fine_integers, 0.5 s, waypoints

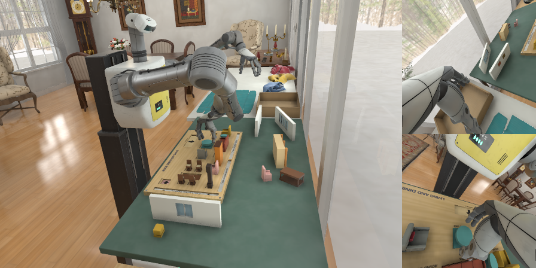R 340 -23 58, 0 1 -100, -86 50 0, 59, tips 12 13 134, 26 88 136, 7 88 135, -11 43 68. L 474 541 235, 0 0 -100, -87 50 0, 104, tips 9 10 133, 25 -112 135, 7 -113 135, -11 -113 131. Base. Camera 645 -1125 596, -26 87 -41, 96 25 -8
34050,-2264,5830,-15649,27173,99,5872,1242,1291,13385,2613,8797,13562,662,8770,13539,-1064,4322,6841,47357,54080,23540,-15760,27172,23,10370,876,996,13308,2489,-11244,13485,650,-11257,13531,-1135,-11320,13130,0,0,0

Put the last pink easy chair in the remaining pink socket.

42324,-8332,9868,-12710,28658,95,5824,1277,1312,13393,2611,8838,13560,658,8780,13537,-1066,4351,7151,47337,54020,23574,-15759,27170,24,10370,877,990,13310,2492,-11247,13484,653,-11254,13532,-1135,-11319,13130,6,10,4
